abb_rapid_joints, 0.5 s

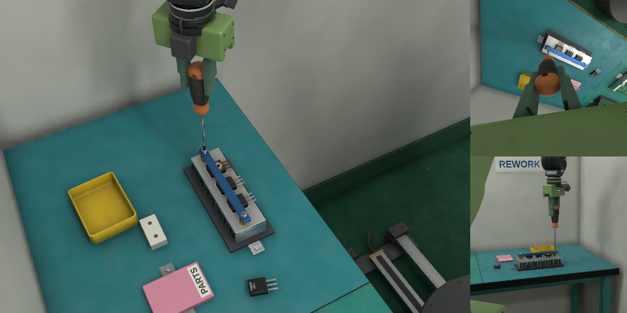R joints 4 29 106 0 45 -81, 792 -54 226, 0 0 -100, -97 24 0, 31. Torso joints 599. Base. Camera 625 533 769, 12 -64 -76, -99 -17 -1
MoveAbsJ [4.3,29.0,106.0,0.4,44.8,-80.9], vmax, fine, tool0;
g_MoveTo 30.8;
Set_torso [598.7];
Set_base [0.0,0.0,0.0];

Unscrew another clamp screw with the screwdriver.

MoveAbsJ [4.4,29.0,106.5,0.3,44.5,-128.0], vmax, fine, tool0;
g_MoveTo 0.0;
